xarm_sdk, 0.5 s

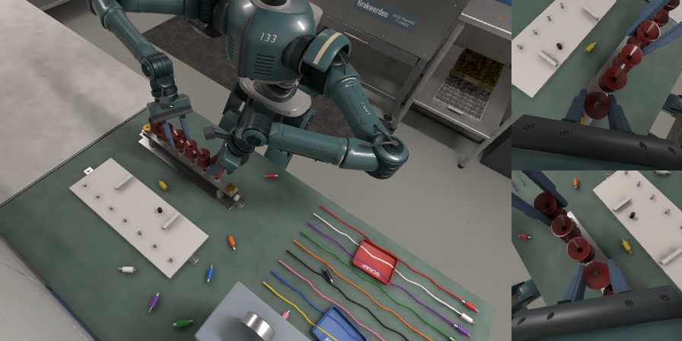R 420 -9 128, 20 46 -86, 91 -41 -1, 36. L 418 128 126, 21 -46 -86, -90 -43 0, 35. Base. Camera 780 478 834, -49 -29 -82, -61 78 9
right.set_servo_cartesian([419.7, -8.9, 127.5, -179.6, -30.2, 65.6])
right.set_gripper_position(277)
left.set_servo_cartesian([417.9, 127.5, 126.5, 179.7, -30.2, -64.4])
left.set_gripper_position(270)
base.move(0.0, 0.0, 0.0)

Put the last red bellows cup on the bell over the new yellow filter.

right.set_servo_cartesian([419.3, -8.7, 117.0, -179.6, -30.2, 65.7])
right.set_gripper_position(0)
left.set_servo_cartesian([418.5, 127.2, 116.9, 179.8, -30.2, -64.4])
left.set_gripper_position(7)
base.move(-0.1, 0.1, 0.0)
